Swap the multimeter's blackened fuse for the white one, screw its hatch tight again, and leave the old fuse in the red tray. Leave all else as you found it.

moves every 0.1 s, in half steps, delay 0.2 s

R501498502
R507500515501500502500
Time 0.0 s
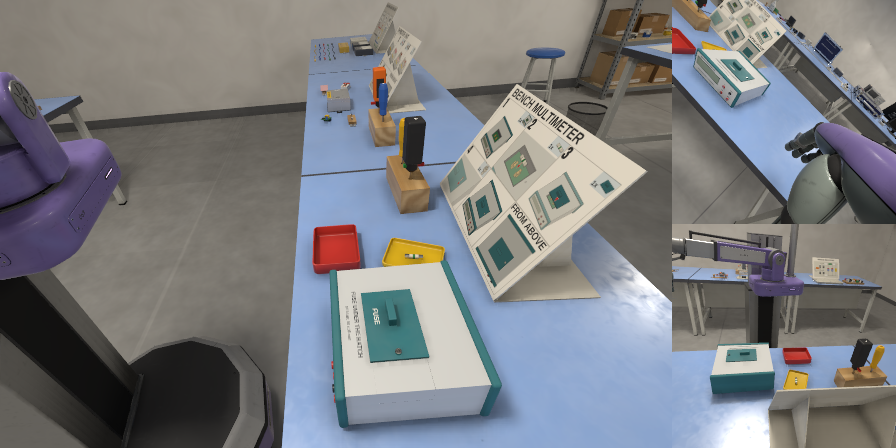C537 R440568242500600500597500522093t515490622i521603619m504605623r487605619l472601598e405520256

R520502535504502502500
R534506561505504504500
R547508582508504505500
R555508595509506506500
R558508598509506506500
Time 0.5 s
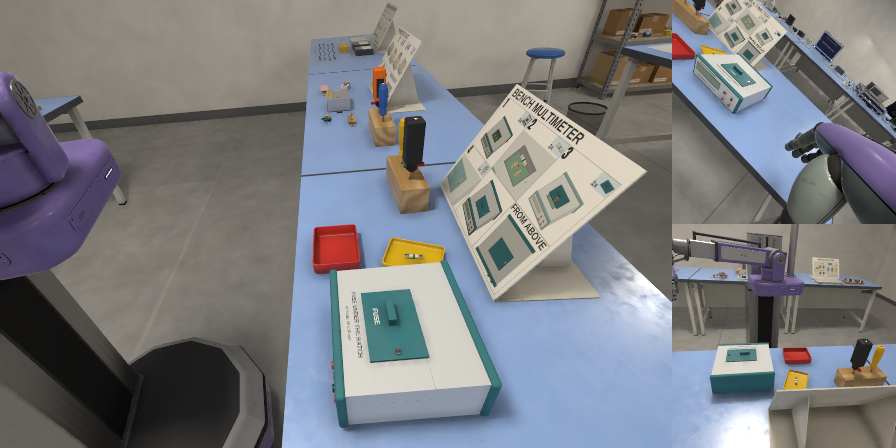C537 R447569255497600504598502520093t515490622i521603619m504605623r487605619l472602598e410521265

R556510600510506505500
R556510600510506505500
R557510601510506505500
R559510600510506505500
R558510598510506505500
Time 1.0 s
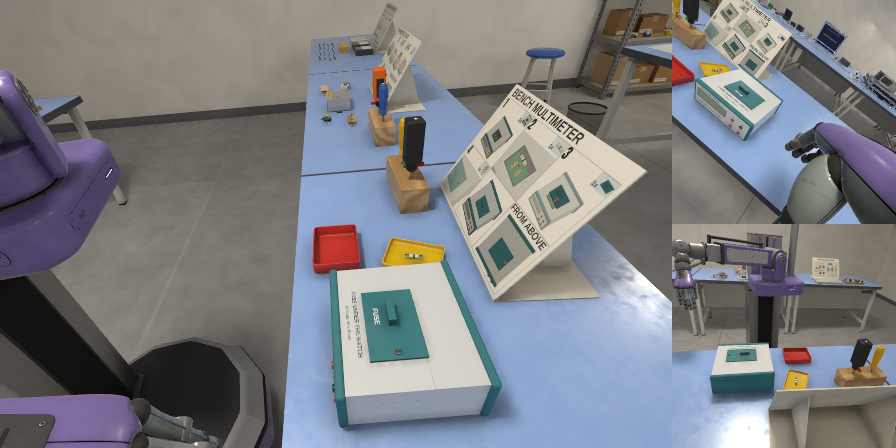C537 R460572278492599512599507515093t515490622i521603619m504605623r487605619l472602598e423523285

R558508598510506505500
R555508598510506505500
R556510600510506505500
R558510598510506505500
R558510598510506505500
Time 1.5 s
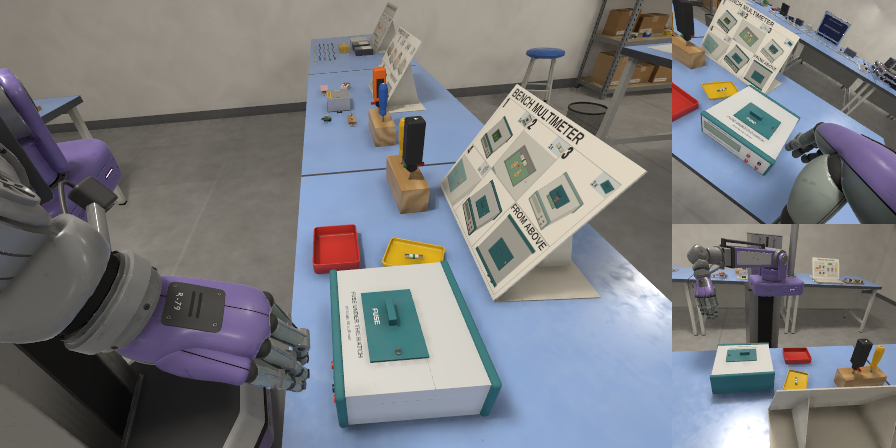C537 R474574304487597520599511511093t515490622i521603619m504605623r487605619l472602598e435525303

R558510598510506505500
R556510600510506505500
R556510600510506505500
R558510598510506505500
R557510597510506505500
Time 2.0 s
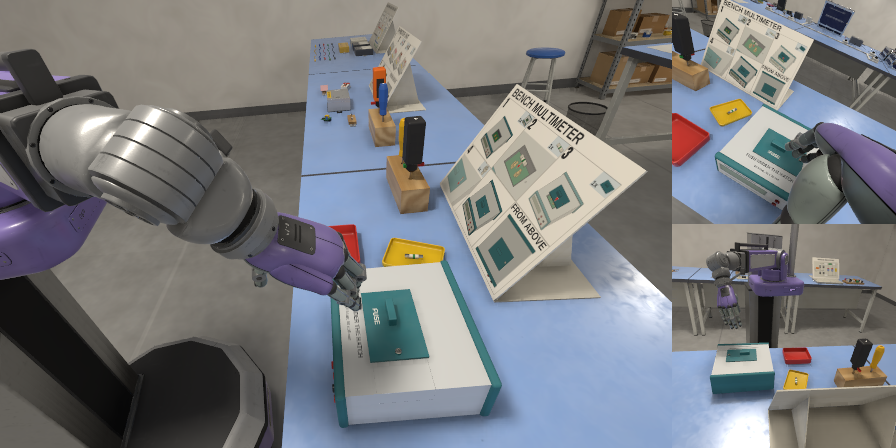C537 R489577329482594529598517507093t515490622i521603619m504605623r487605619l472602598e448527321

R557510597510506505500
R557510597512506504500
R558510598512506504500
R558510598510508505500
R558510598510508505500
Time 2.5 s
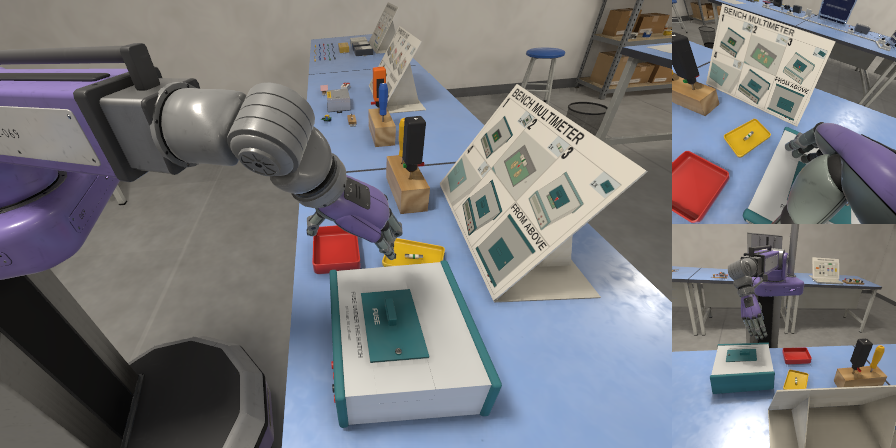C537 R503580355479590538598522504093t515490622i521603619m504605623r487605619l472602598e462530338

R558510598510506505500
R557510597510506505500
R557510597510506505500
R557510597510506505500
R558510598510506505500
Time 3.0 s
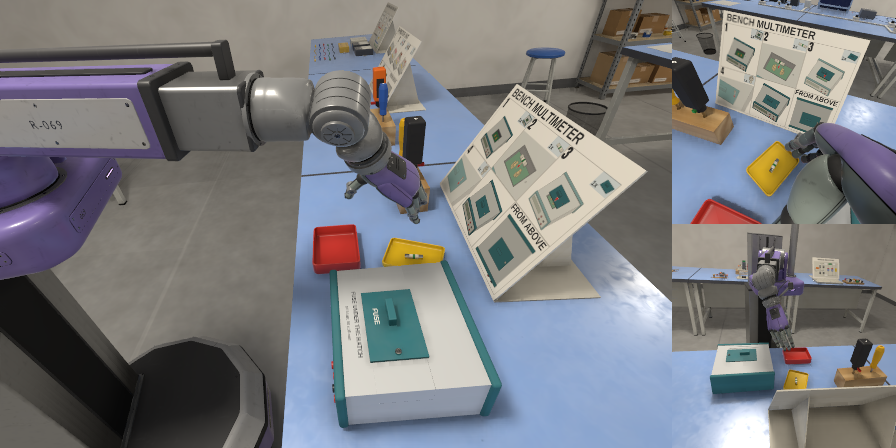C537 R517583380476585546596527500093t515490622i521603619m504605623r487605619l472602598e477533356

R557510597510508505500
R557510597510508505500
R557510597510506505500
R554508593510506505500
R553508587510506505500
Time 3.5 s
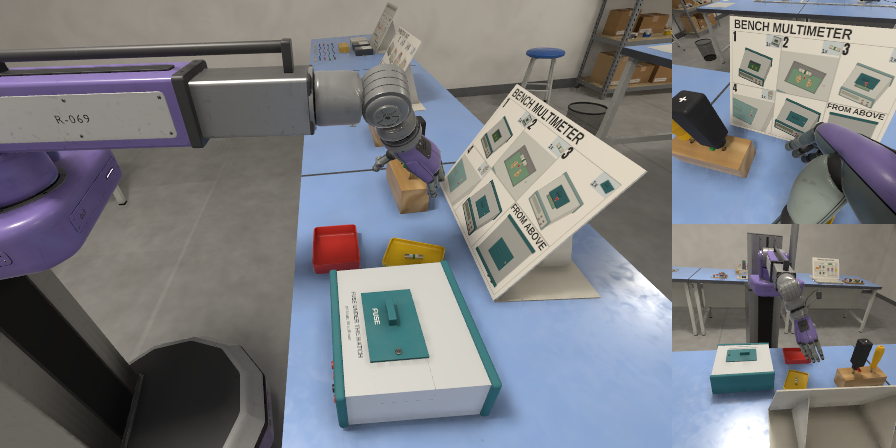C537 R531586406473579555594533498093t515490622i521603619m504605623r487605619l472602598e493537375

R543506572509506504500
R532504551
R517500530504502500500
R510500515503502501500
hold
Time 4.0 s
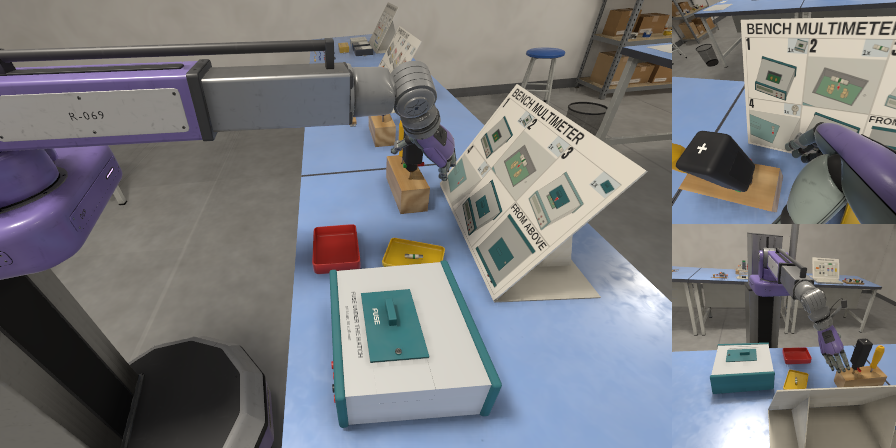C537 R541587423473575560593537497093t515490622i521603619m504605623r487605619l472602598e503540387

R501498502
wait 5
R498496497
hold
hold
hold
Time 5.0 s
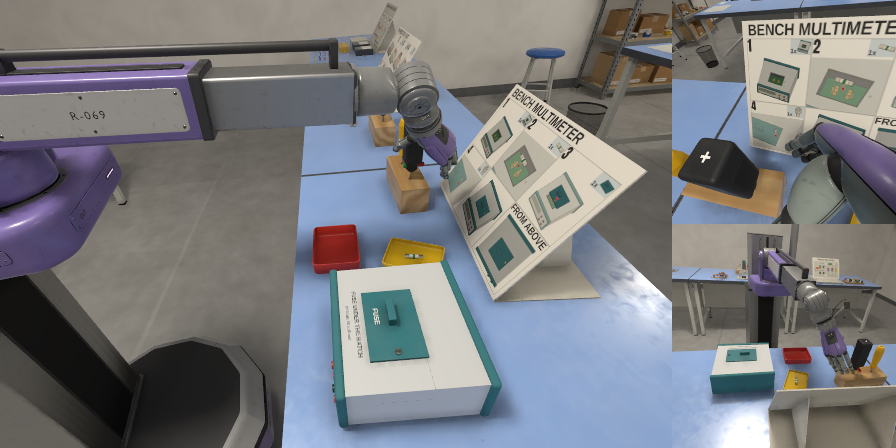C537 R542587424473575561593537496093t515490622i521603619m504605623r487605619l472602598e503540388

R496512519t500502500i500498501m500498500r500498500l500499501
R492526540503502501500t500505500i500495502m500494500r500495500l500496502
R492538555t500509500i500492502m500491500r500491500l500494503
R492542555t500505500i500496501m500495500r500496500l500493503
R493540549t500504500i500497501m500495500r500496500
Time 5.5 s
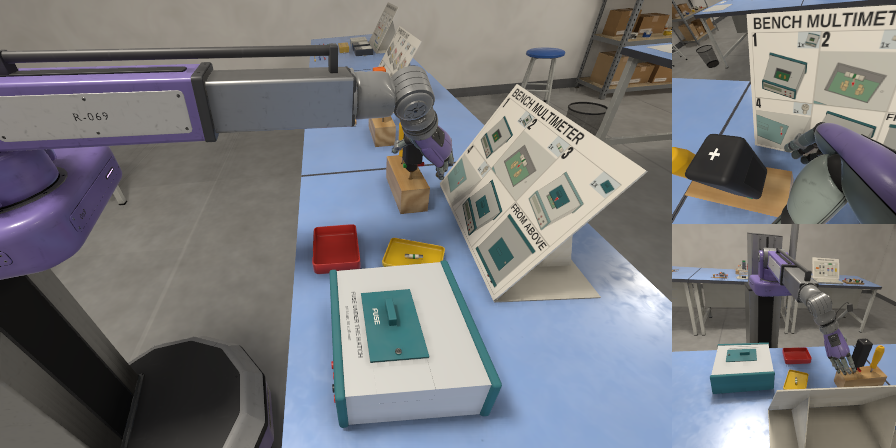C537 R541593432473574562593537496086t515497622i521597621m504598623r488598620l472597601e503544393

R496530535t500504500m500496500r500496500l500501500
R498516520t500499500i500496501m500504500
Rt500507501i500492502m500501500l500500501
R497498499t500501500i500499500m500498500r500500499l500501499
Rt500502500i500501500m500499500r500500499l500499501
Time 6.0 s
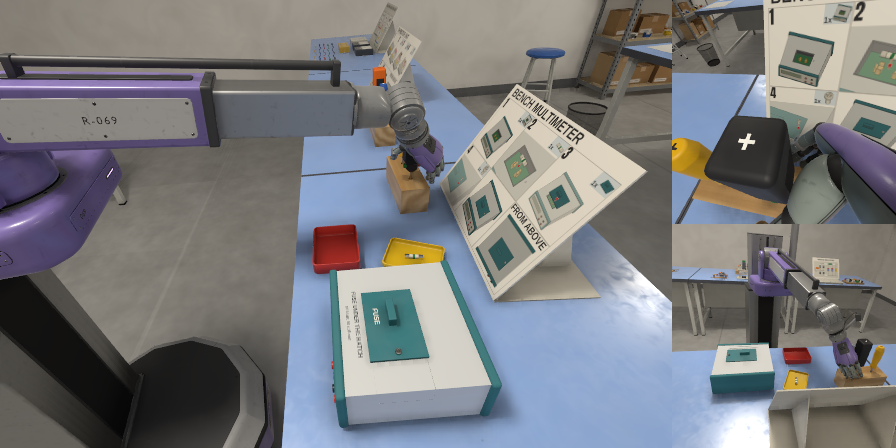C537 R540599439473574562593537496078t515501623i521591622m504598623r488594620l472595602e503550400

Rt500512500i500496501m500495500r499500500l500498501
Rt500501500i500496501m500498500r500497500
Rt500502500i500493501m500494500r500493501l501495502
Rt500502499i500493500m500493500r500490500l501493502
Rt500507499i500490500m500490500r500489500l501491503
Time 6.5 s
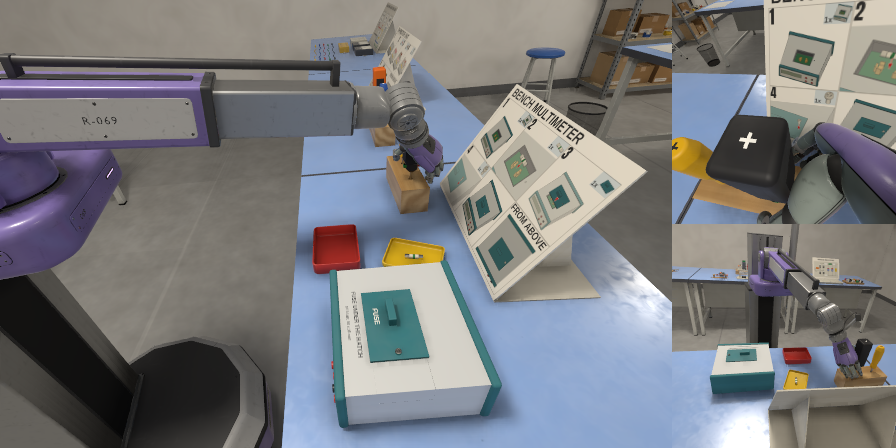C537 R540599439473574562593537496069t515506623i521588623m504593623r487591619l472593603e502550400

Rt500508500i500489500m500489500r500489500l500492503
Rt500507500i500502500m500489500r500495500
Rt500506500m500495500r500495500l500494502
Rt500493500m500495500r500497500l500496501
Rt500502499i500493500m500499499l500496501
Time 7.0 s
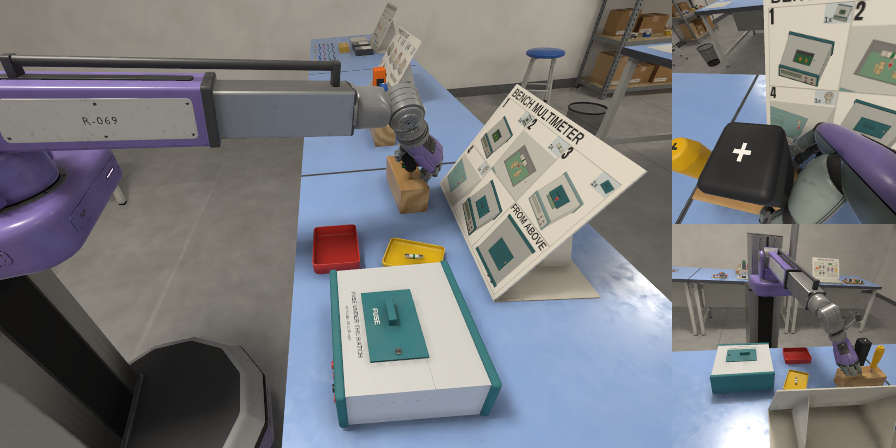C537 R540599439473574562593537496051t515515622i521585623m504578623r487579619l472582606e502550400

Rt501514498i499486500m500495499
Rt502524495i499483499m500494498r500498500l500497501
hold
Rt501520495i500486498m500492499r500496500l500496501
Ri500485498m500493500r500493500l500493500
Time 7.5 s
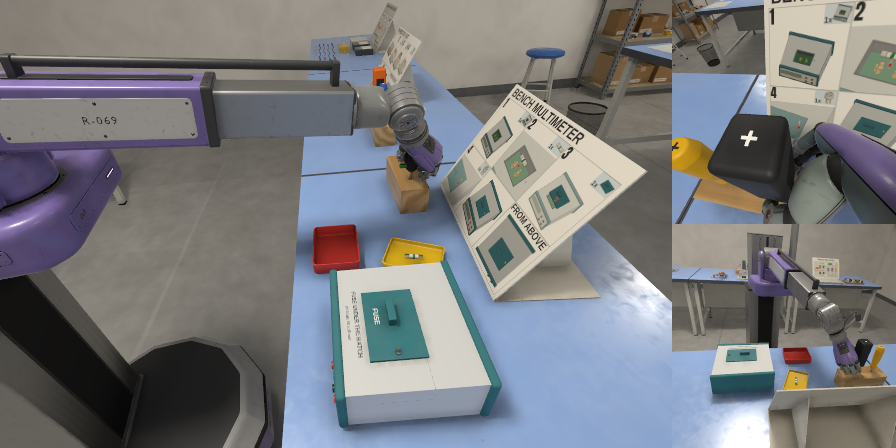C537 R540599439473574562593537496037t516522621i521577623m504572621r487575619l472577607e502550400

Rt501516496i500486498m500494500
Rt501511498i500490499m500497500
Rt501507498i499493499m500499499
Rt500503499i499496500m500499500
Rt500502500i500499500m500499500
R499496498t500501500i501500500m500500501r500501500l500501500
Rt500501500i501500500m500501500
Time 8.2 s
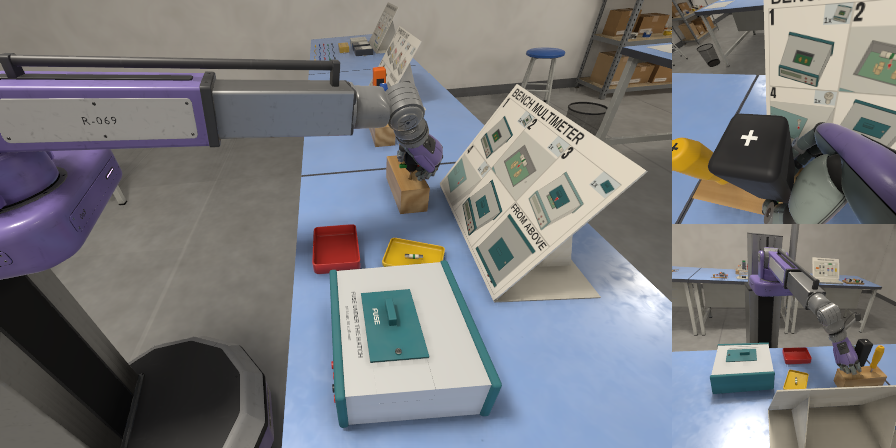C537 R540599439473574562593537496038t515519621i521576623m504570622r487568619l472570607e502550400

R499494498499500498500t500501500i500501500r500502500l500502500
R499484498495496492500t500499500m500502500r500502500l500502500
R498470497489492483500t500498500i500503500m500503500r500504500l500503500
R495452496480490472500t500493500i500507500m500509500r500509500l500507500
R496442498476486463500t500493500m500511500r500512500l501509499
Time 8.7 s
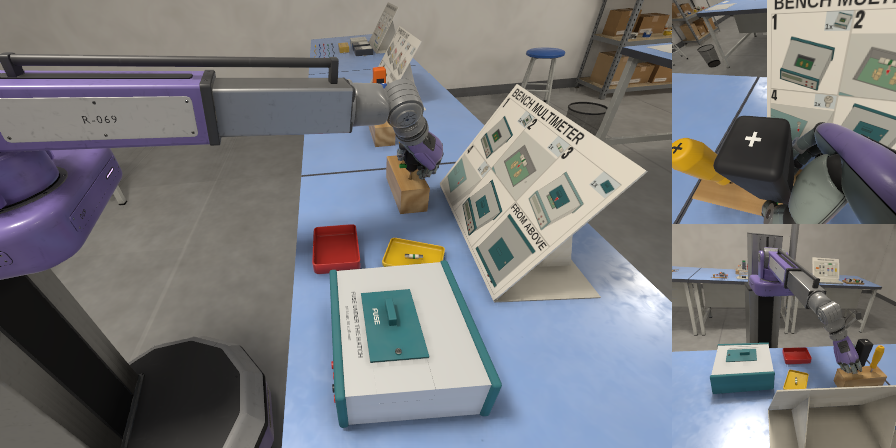C537 R540596438476578558595532497042t515518622i522578623m504573623r487571619l472572607e501547401

R496444500474484459500t500494500i499503500m500510499r500510500l500509498
R496458505471484462500t500498500m500505500r500506500l500507498
R495476510463488471500m500501500
R496490512455494486500t500501500
R497498514455498493500m500499500
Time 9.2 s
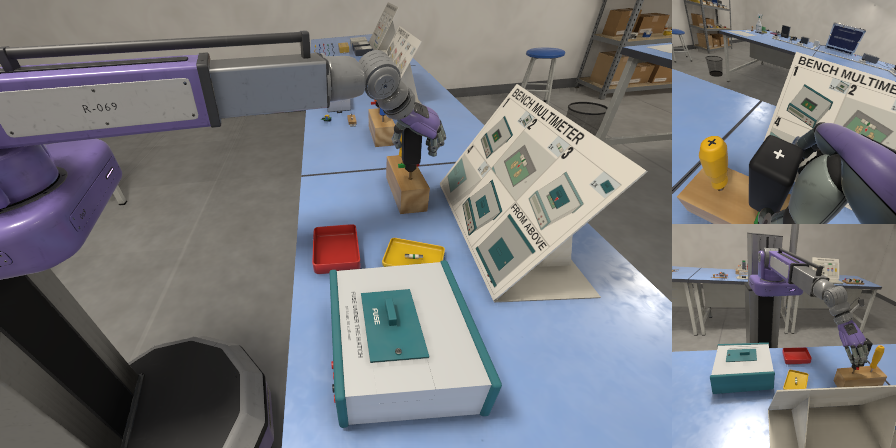C537 R540586438496594534600502505057t515511622i521583623m504584623r487583620l473584606e490538409

R499500513459500495500
R499502510468500499500
R499502506478500499500
R498502504487500499500
R498500501493500500500
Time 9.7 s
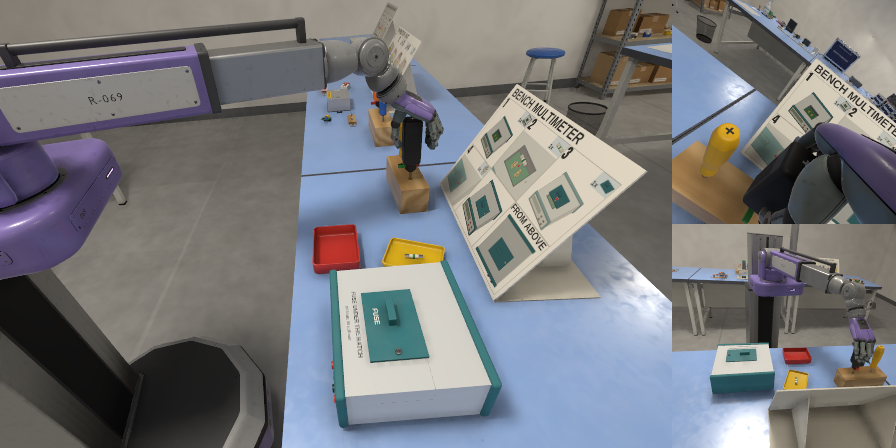C537 R540587440500600503600500506056t515512622i521583623m504584623r487583620l473585606e490535423

hold
hold
hold
R496500500500506500500t500503500i500498500m500497500r500497500l500497501
R494502502500512500500t500504500i500497500m500495500r500495500l500495501
R491502501500512500500t500504500i500497500m500495500
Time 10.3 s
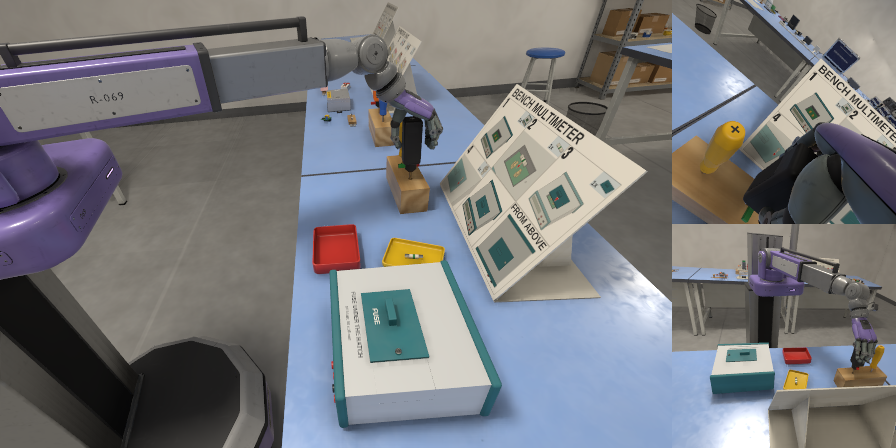C537 R540587441500600500600500506056t515512622i521583623m504584623r487583620l473585606e489536425

R493500500500510500500t500503500i500497500m500495500r500495500l500496501
Ri500497500m500495500r500495500l500499500
Rt500502500i500497500m500495500r500495500l500498500
R499498498t500502500i500496500m500495500r500495500l500496501
Rt500503500i500495500m500501500r500494500l500495501
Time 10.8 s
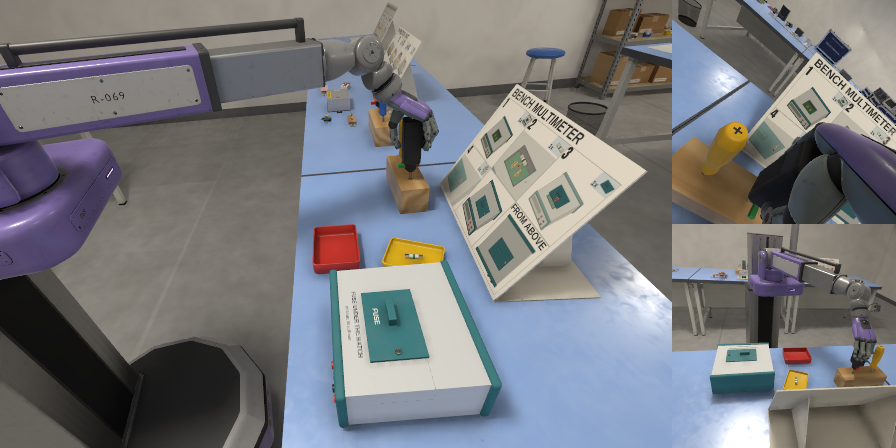C537 R539587441500600500600500498045t515517622i521578623m504576623r487576620l473579607e488536427

Rt500503500i500494500m500501500r500494500l500493501
Rt500504500i500493500r500494500l500494500
Rt499500500i500497500r500499500
Rt501515497i500491499m500495499r500497499
Rt502529491i500483497m500491498
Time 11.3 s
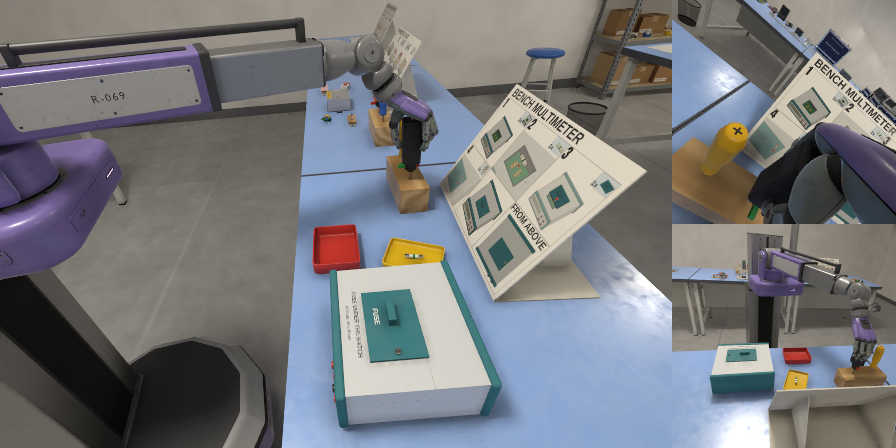C537 R539587441500600500600500498040t515519622i521573623m504576623r487569620l473570608e488536427

Rt504539484i500477494m500489497r501494498
Rt503534487i499478495
R499486498t502528491i499480496m501491498r501496499l500498500
R499466498
R499444498t503530489i500479496m501490498
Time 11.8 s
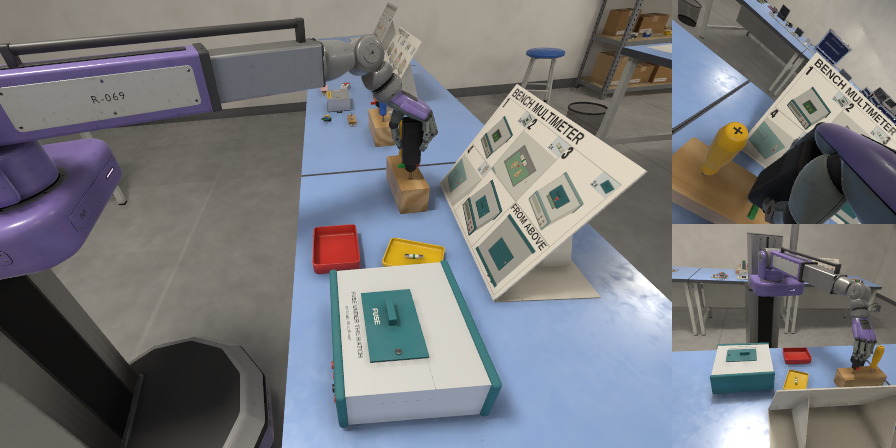C537 R539587441500600500600500498036t515522622i521573623m504573623r487568619l473569608e488536427

R496430498t503534486i500478494m500490497r500496499
R498424497t504537484i499475494m500489497r500495499
R499424498t504539483i499475493m500488496
R499434498
R499452498i499474493r501495499
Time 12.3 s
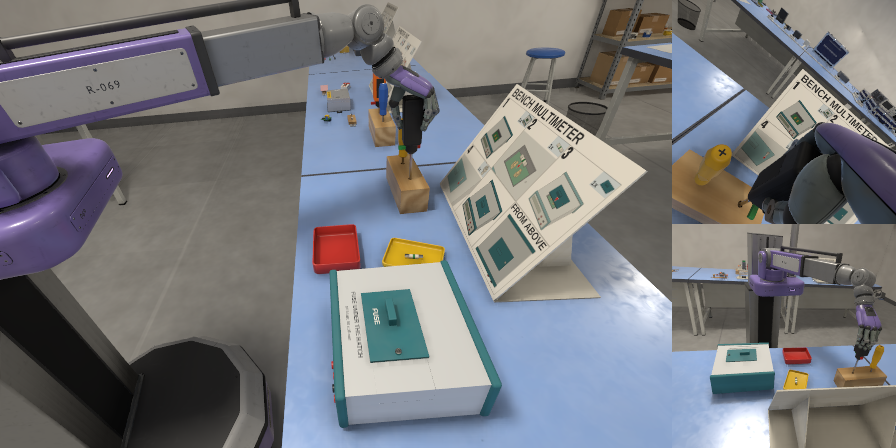C537 R539571441500600500600500498036t516522622i521573623m504573623r487568619l473568608e488522427

R498468497
R498480497
R498488497
hold
hold
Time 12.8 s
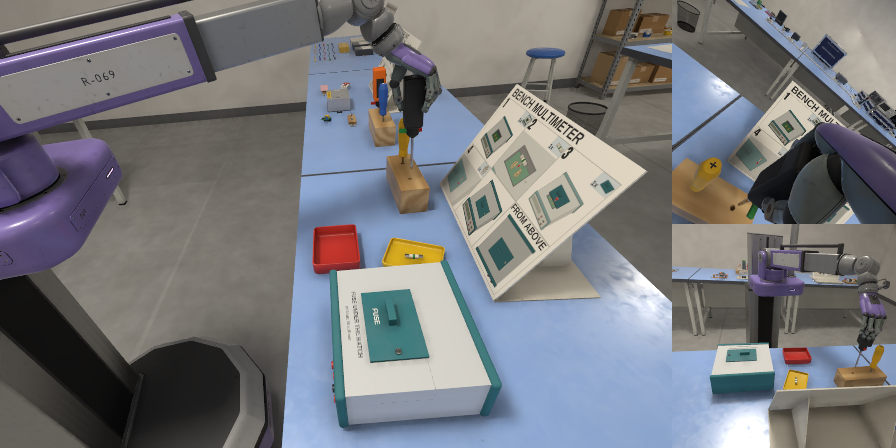C537 R539564441500600500600500498036t516522622i520572623m504573623r487567619l473568608e488517427

hold
R494492475
R490488450
R483484421
R479482404
R477480394t502539483
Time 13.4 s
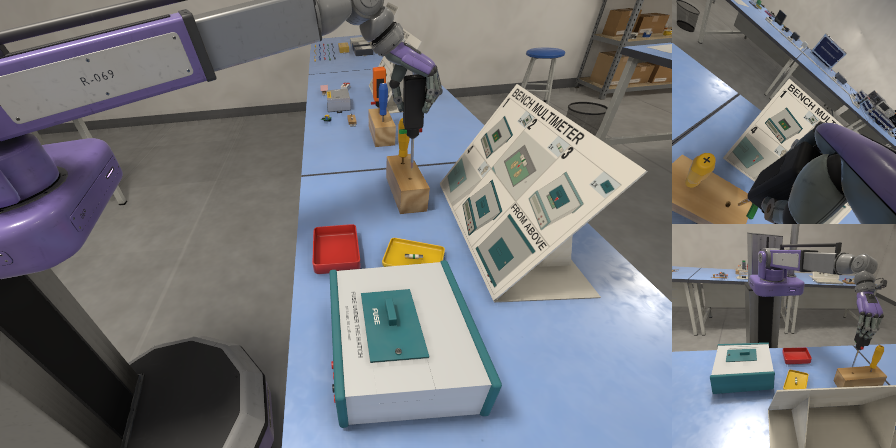C537 R537563433500600500600500498036t517522622i520572623m504572623r487567619l473568608e486515420

R478480391501500502500
R477480389
R475480390
R475480390498498501500
R476482392
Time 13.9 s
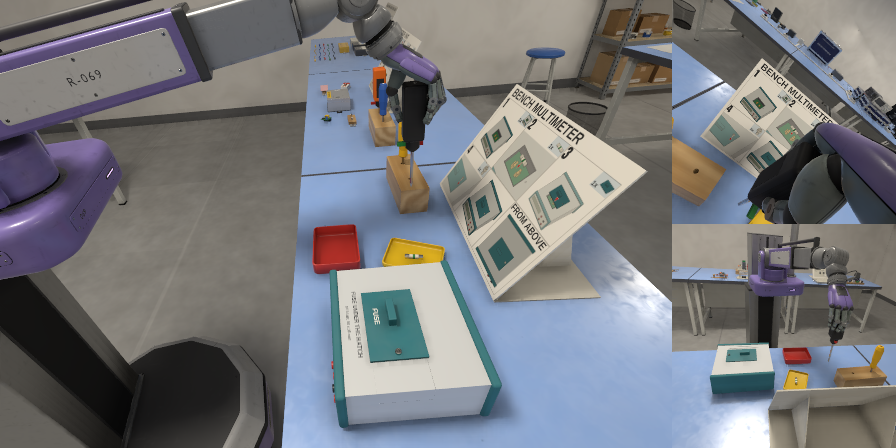C537 R533559408499600501600501498036t516522622i520572623m504573623r487567619l473568608e480512396

R478482391
R478480391501500502500
R476480392
R476482392
R476482392
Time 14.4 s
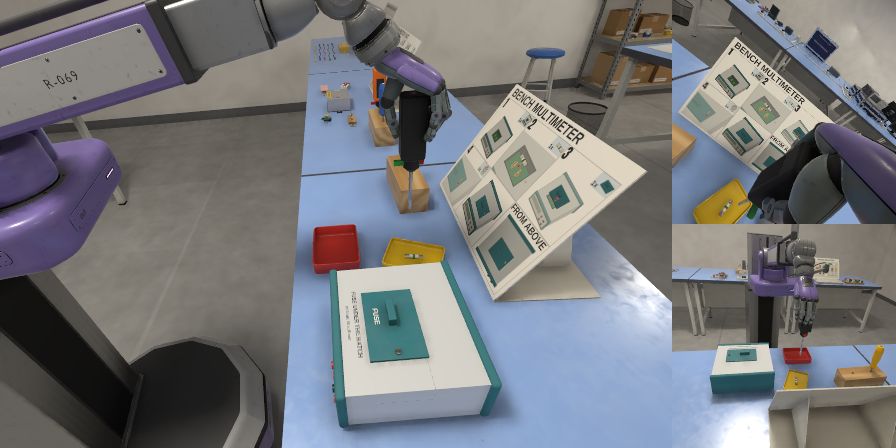C537 R526555378498600502600502499036t516522622i520572623m504573623r487567619l473568608e475509373

R479482392498498501500t501539483
R476484392
R476486392
R476492392500500500500
R476500392
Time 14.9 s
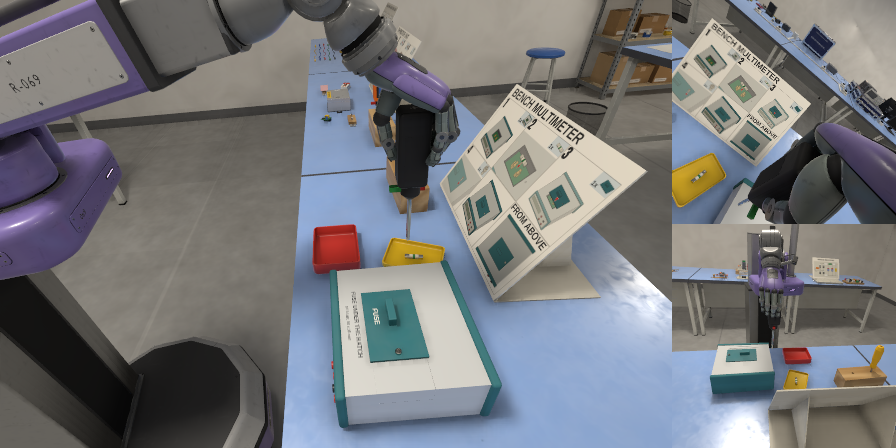C537 R521552353498600501600502500036t515522622i520572623m504573623r487568619l473568608e470506350

R475512393499500503500
R474520396
R477530408
R480536423500498500500
R485536443
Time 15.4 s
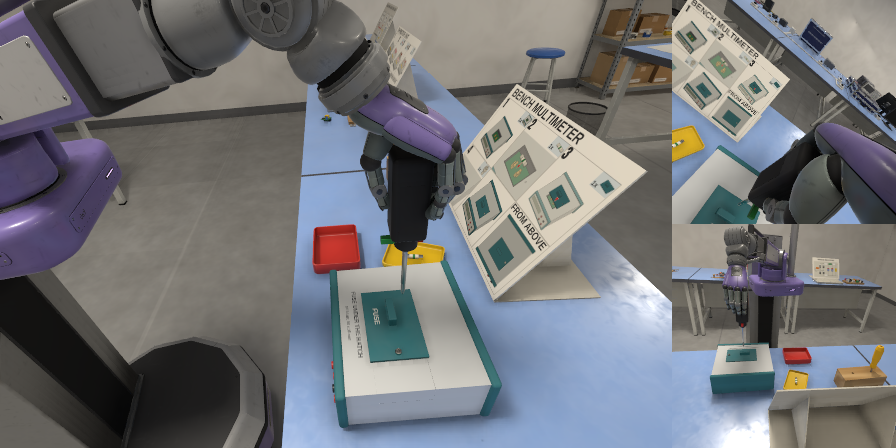C537 R516555326497600502600503501036t515522622i520572623m504573623r487568620l473568608e466509328

R489526464
R494514483
R496506490
R498500497
hold
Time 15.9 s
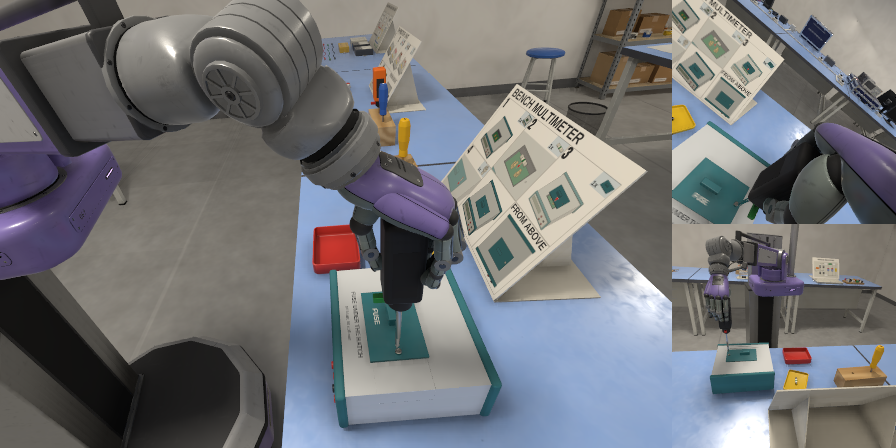C537 R513563315497600502600503502036t515522622i520572623m504573623r487568620l473568608e464515321

hold
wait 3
R499496503
hold
hold
hold
